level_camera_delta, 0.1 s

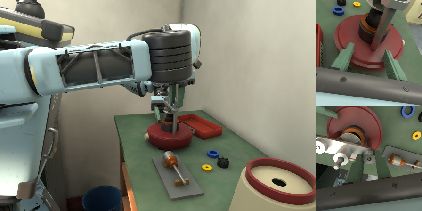R 71 228 760, 0 100 0, 71 0 -71, 24. L 47 333 873, 15 45 -88, -99 0 -17, 60. Base. Camera 399, 1 30 95, 100 -3 0

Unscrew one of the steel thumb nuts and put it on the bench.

R499499500500464500476 L499509500502500499500 B500500500
